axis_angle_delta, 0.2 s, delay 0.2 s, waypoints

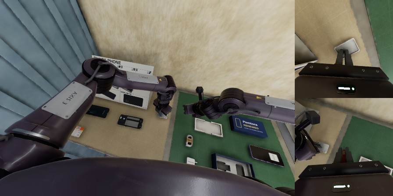R 464 -199 972, 51 13 -85, 26 -97 0, 10. L 467 -55 870, 0 0 -100, -69 -73 0, 6. Base. Head 5 54. Camera 129 4 1510, 58 5 -81, 9 -100 0

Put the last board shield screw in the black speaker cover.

right position: 0.0 0.1 0.0; gripper: 0.0
left position: 0.0 -0.1 0.0; rotation: -0.36 -0.93 -0.02 0.6; gripper: 0.3
base: 0.0 0.0 0.0
head: 0.1 0.0
